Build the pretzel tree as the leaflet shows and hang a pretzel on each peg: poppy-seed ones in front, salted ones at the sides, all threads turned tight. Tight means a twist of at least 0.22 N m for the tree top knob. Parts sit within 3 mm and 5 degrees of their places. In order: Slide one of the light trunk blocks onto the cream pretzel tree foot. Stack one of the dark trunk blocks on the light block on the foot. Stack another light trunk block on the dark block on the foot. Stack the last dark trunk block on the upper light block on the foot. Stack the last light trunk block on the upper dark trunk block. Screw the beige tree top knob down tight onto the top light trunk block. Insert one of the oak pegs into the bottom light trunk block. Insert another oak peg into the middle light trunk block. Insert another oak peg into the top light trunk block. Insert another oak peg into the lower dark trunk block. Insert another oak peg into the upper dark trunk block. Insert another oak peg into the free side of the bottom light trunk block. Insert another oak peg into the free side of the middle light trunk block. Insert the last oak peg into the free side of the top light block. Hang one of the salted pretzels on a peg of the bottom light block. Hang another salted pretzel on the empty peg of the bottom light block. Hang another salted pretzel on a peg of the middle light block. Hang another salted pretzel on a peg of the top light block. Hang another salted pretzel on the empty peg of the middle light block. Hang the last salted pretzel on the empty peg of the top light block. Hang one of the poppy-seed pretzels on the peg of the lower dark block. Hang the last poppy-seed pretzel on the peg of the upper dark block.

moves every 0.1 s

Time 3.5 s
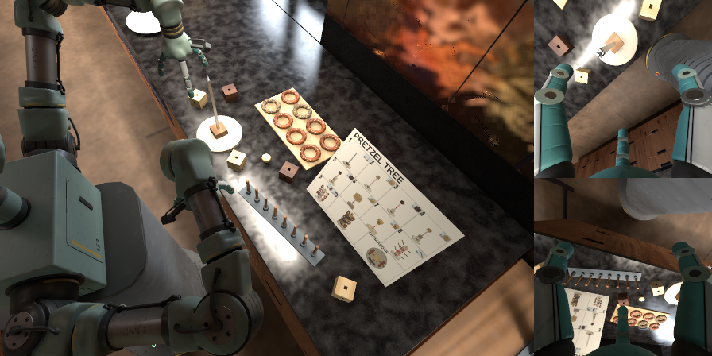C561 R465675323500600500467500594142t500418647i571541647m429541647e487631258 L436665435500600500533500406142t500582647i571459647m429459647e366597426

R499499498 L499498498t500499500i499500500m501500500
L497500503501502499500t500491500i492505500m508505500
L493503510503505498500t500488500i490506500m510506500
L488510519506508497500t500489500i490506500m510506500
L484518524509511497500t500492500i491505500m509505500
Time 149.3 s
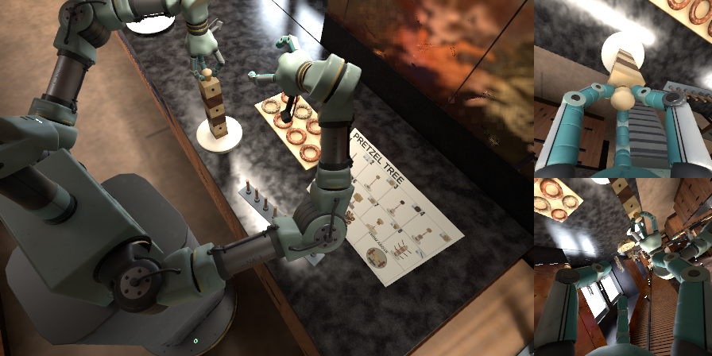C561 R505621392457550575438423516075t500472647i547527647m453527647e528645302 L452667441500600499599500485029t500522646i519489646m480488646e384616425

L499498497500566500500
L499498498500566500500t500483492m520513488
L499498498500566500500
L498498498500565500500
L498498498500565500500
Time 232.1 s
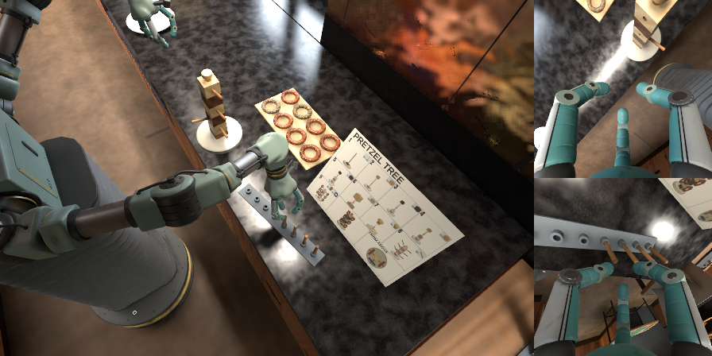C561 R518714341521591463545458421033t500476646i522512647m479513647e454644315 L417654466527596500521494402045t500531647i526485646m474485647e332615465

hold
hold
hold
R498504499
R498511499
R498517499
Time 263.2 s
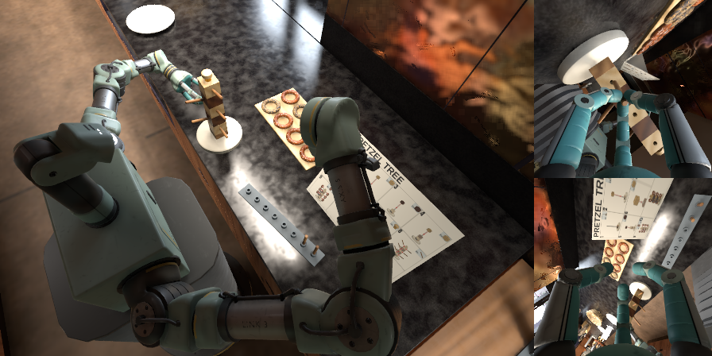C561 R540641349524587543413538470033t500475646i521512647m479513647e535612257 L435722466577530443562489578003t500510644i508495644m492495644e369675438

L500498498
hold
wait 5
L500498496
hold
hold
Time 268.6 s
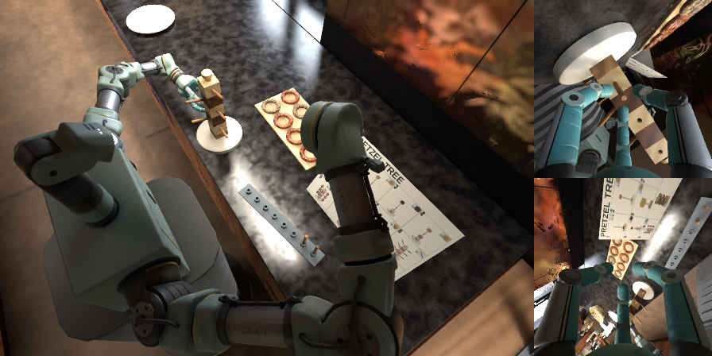C561 R542635346527583549415545471033t500475646i521512647m479513647e534612251 L439723461572529437568492573033t500525647i521488646m479488646e373676438

R512460477514496489500 L500479511
R512461478514496489500 L507471510500500502500
R511466481513497490500 L517461507501500503500
R508473485510498492500 L525454503501501504500
R505483490506499495500 L534446498500501505500
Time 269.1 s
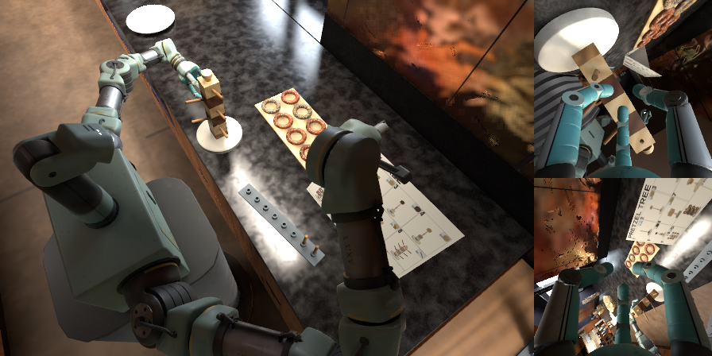C561 R547619338536566566425563478033t500475646i521512647m479513647e533614238 L444710466570532436568495573033t500525647i521488646m479488646e376671440

L541442494500501505500
L545439492500500505500
L546439491501500505500
L546440490500500506500
L546442486500501506500
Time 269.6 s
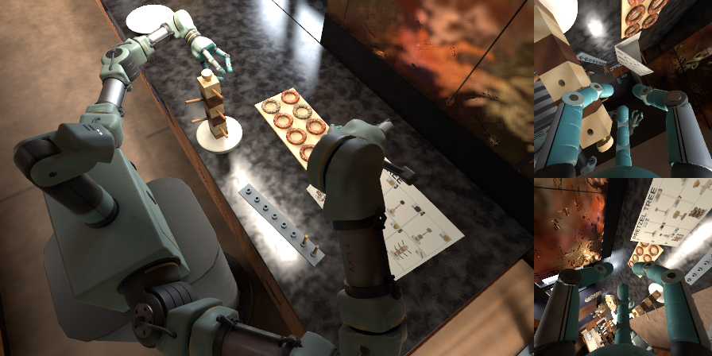C561 R548617337537564568426564479033t500475646i521512647m479513647e532615237 L464684464567538436569501572033t500525647i521488646m479488646e384662443

L546448480500501507500
L545456472501500507500
L544466463501500508500
L543474455501500509500
L542483446501500510500e521488499
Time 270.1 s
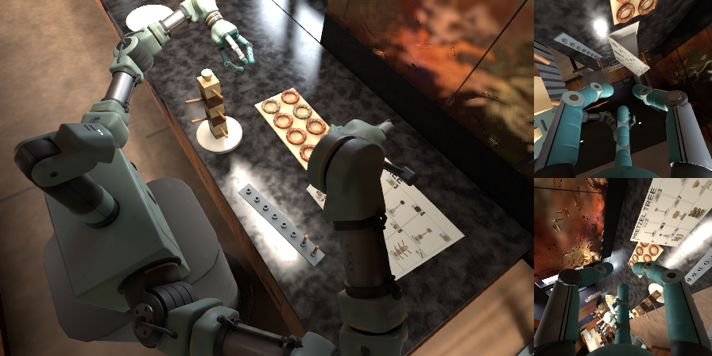C561 R548617337537564568426564479033t500475646i521512647m479513647e532615237 L485666451561547435569509572033t500525647i521488646m479488646e397654444

L542489440501500511500e523492498
L541493436501500511500e529492498
L542494435501500511500
L542493435501500511500
L542494435501499511500
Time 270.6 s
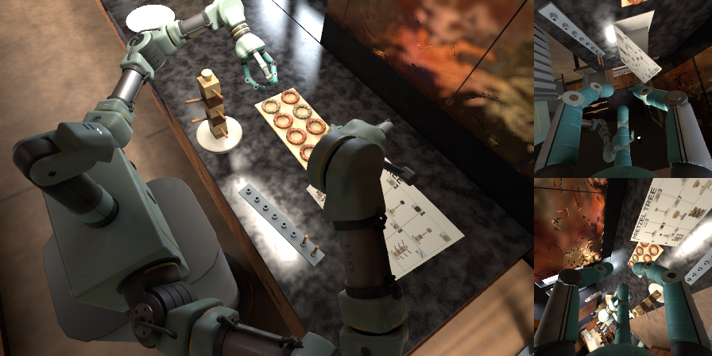C561 R548617337537564568426564479033t500475646i521512647m479513647e533614237 L504663423551558436567520571033t500525647i521488646m479488646e409650443

L541495436501499511500
L541494436502499511500
L541494436502499511500
L541494435502499511500
L541495436502499511500
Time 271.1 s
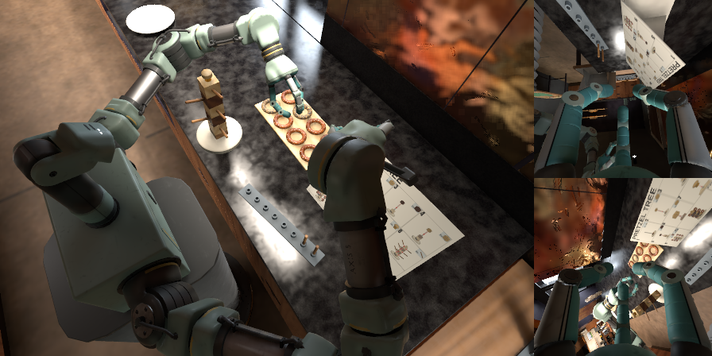C561 R548617337537564568426564479033t500475646i521512647m479513647e533614237 L524661395540568438562530573033t500525647i521488646m479488646e433643435

L540496436502499511500
L536500438503499511500
L531506440503498512500
L524515443503498512500
L517523446503498512500
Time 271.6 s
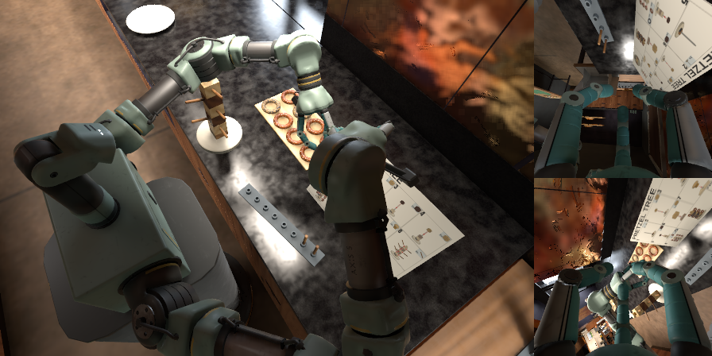C561 R548617337537564568426564479033t500475646i521512647m479513647e533614236 L541663366527577442554538575033t500525647i521488646m479488646e458636417

L510533450504498513500
L504540453505498513500
L499545454505498514500
L497547454505497513500
L497549454505497514500
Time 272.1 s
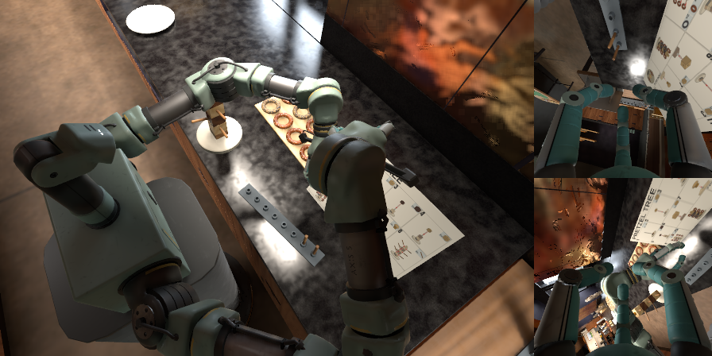C561 R548617337537564568426564479033t500475646i521512647m479513647e533614237 L543682344511585448542543580033t500525647i521488646m479488646e471640401

L497550455505497513500
L497548455506497513500
L496546457506497513500
L496541461506498511500
L497536467505498509500
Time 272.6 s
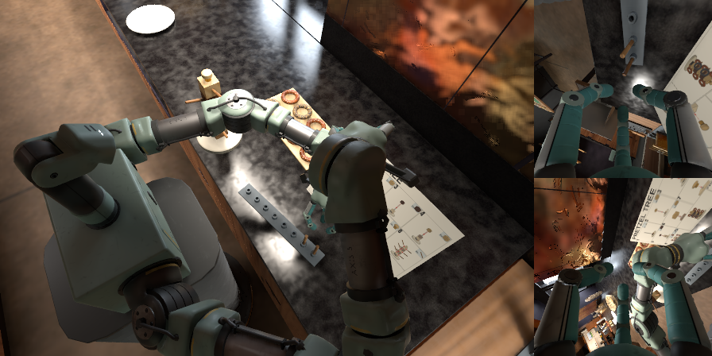C561 R549617337537564568426564480033t500475646i521512647m479513647e533614237 L543705324495590456529544585033t500525647i521488646m479488646e482649381

L497528474504498507500
L497521481503498506500
L497511489
hold
L498499500
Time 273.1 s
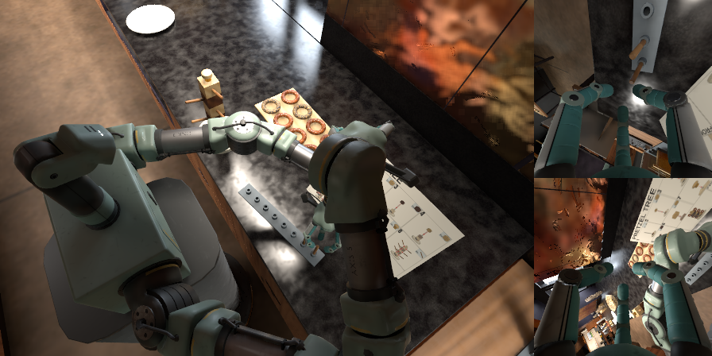C561 R548617337537564568426564480033t500475646i521512647m479513647e533614237 L542714316488591459524542587033t500525647i521488646m479488646e485654370

hold
hold
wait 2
L497499501
R497498502 L496499502
hold
